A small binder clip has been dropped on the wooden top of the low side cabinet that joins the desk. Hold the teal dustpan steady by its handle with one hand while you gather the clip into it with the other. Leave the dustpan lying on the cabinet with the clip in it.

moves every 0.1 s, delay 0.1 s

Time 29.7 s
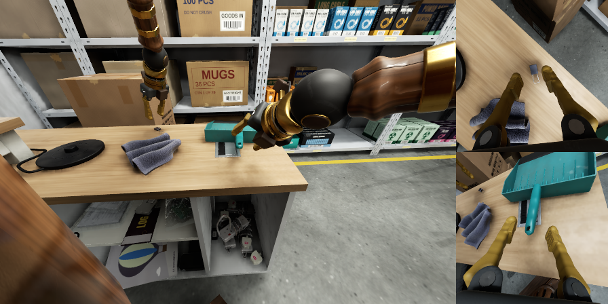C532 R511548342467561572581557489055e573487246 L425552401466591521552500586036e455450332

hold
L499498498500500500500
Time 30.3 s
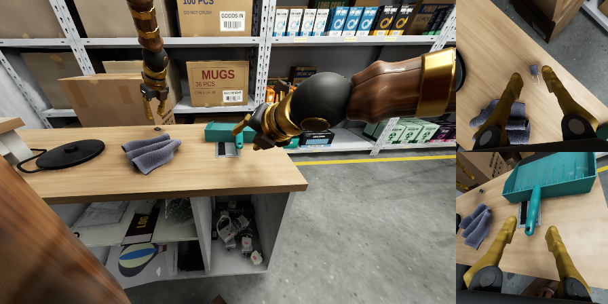C532 R511548342467561572581557489055e573487246 L425552401466591521552500586036e455450332

L499497497
hold
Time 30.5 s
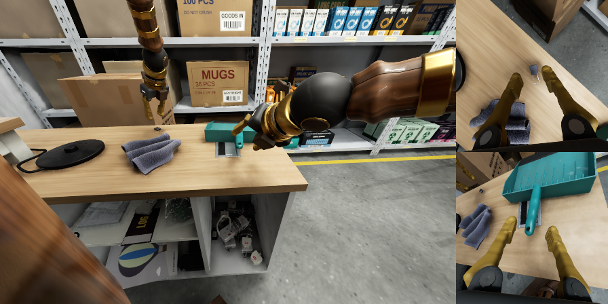C532 R511548342467561572581557489055e573487246 L425552401466591521552500586036e455450332

L499498498
hold
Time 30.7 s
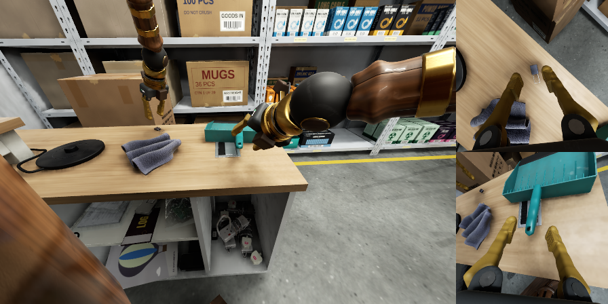C532 R511548342467561572581557489055e573487246 L425552401466591521552500586036e455450332

hold
hold
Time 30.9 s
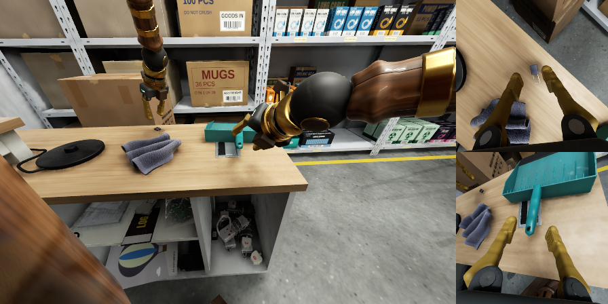C532 R511548342467561572581557489055e573487246 L425552401466591521552500586036e455450332

R496505502 L498505499
R493511508e481506510 L496512501500501500500
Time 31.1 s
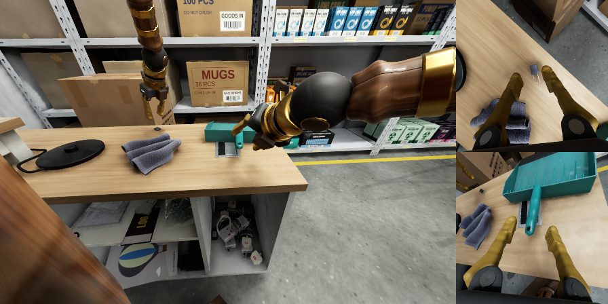C532 R511548342467561572581557489055e573487246 L425552401466591521552500586036e455450332

R488519515499499500500e469508515 L494521503
R487522519 L492527504
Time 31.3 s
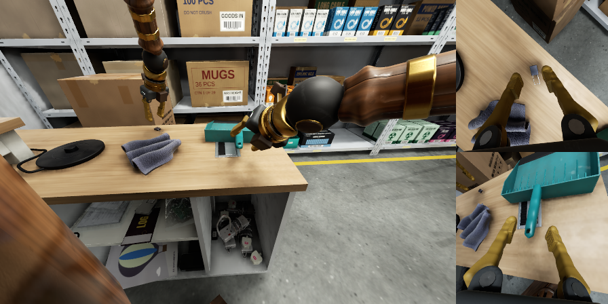C532 R510551345467561572581557489055e569489248 L424556401466591521552500585036e454453333

R488519517 L493528504500501500500
R491513511500500500466 L493525503
